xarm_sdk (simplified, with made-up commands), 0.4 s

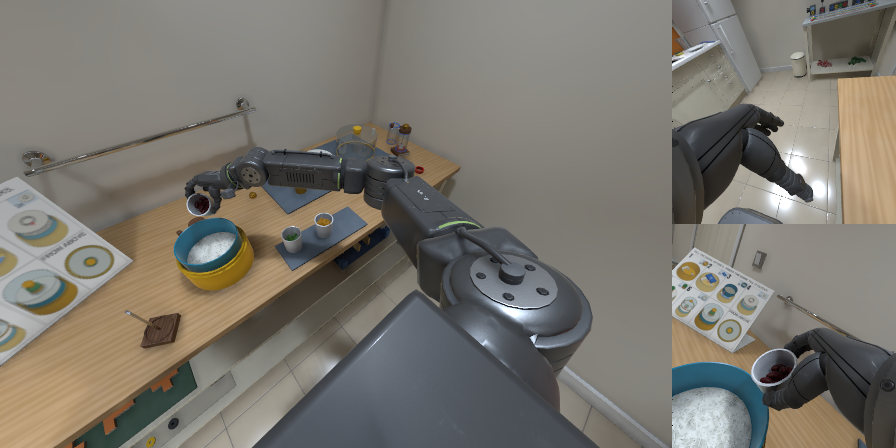R 664 -59 183, 20 45 -87, 81 43 41, 50, tips 13 8 105, 19 71 105, 5 70 105, -9 36 47, -18 35 42. L 340 361 151, 36 20 -91, 59 -81 5, 81, tips 13 10 103, 18 -89 104, 3 -90 105, -11 -90 102, -24 -88 86. Base. Head -40 49. Camera 114 -50 588, 50 -43 -75, -64 -77 0
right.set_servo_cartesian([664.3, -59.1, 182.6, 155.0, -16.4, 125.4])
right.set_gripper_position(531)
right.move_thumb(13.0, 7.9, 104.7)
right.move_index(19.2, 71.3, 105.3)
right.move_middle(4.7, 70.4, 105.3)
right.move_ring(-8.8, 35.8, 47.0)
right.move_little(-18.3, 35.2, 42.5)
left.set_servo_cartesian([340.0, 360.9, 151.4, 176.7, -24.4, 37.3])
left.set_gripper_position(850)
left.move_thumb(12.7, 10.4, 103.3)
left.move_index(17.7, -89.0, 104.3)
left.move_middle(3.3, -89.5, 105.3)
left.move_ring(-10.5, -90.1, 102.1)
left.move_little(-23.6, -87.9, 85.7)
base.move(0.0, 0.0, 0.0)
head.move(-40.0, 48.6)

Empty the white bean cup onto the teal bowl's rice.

right.set_servo_cartesian([664.3, -59.0, 183.0, 154.9, -16.4, 125.4])
right.set_gripper_position(376)
right.move_thumb(13.7, 30.0, 101.7)
right.move_index(18.9, 60.2, 104.7)
right.move_middle(5.4, 59.2, 103.3)
right.move_ring(-9.0, 36.0, 46.9)
right.move_little(-18.0, 35.2, 42.4)
left.set_servo_cartesian([340.0, 361.0, 151.4, 176.6, -24.3, 37.4])
left.move_thumb(12.6, 10.3, 103.3)
base.move(0.2, -0.2, 0.0)
